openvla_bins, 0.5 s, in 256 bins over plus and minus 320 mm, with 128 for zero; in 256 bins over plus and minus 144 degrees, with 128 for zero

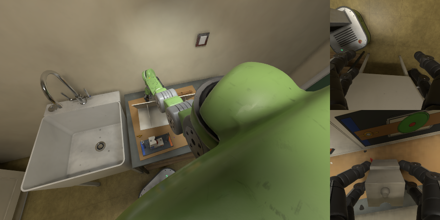R -105 -88 1005, -1 54 84, -100 4 -3, 46, tips 18 -31 147, 18 31 147, -18 31 147, -18 -31 147. L -395 605 419, 0 54 84, -95 27 -17, 101, tips 18 58 147, 18 -58 147, -18 -58 147, -18 59 147. Base. Camera 842, 0 -54 -84

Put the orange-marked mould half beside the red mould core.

128 125 124 128 128 128 55 128 136 125 128 117 123 128 117 123 128 139 123 128 128 128 128 128 128 204 128 128 128 128 128 128 128 128 128 128 128 128 128 128 128
